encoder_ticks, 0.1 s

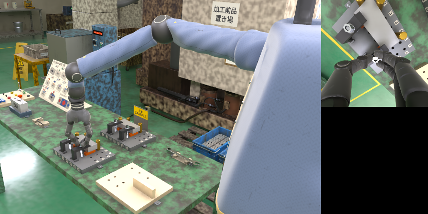R joints 96 26 -124 70 -61 15 -72, 935 -259 88, 0 0 -100, -88 -48 0, 5, tips 0 -16 176, 15 8 177, -15 15 178. Torso joints 841. Base. Camera 48 773 825, 38 -84 -38, -90 -43 4
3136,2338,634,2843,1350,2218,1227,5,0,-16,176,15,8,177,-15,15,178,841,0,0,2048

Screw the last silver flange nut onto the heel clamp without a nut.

3106,2352,702,2833,1302,2178,1497,0,0,-10,173,15,4,175,-15,8,175,841,0,0,2048
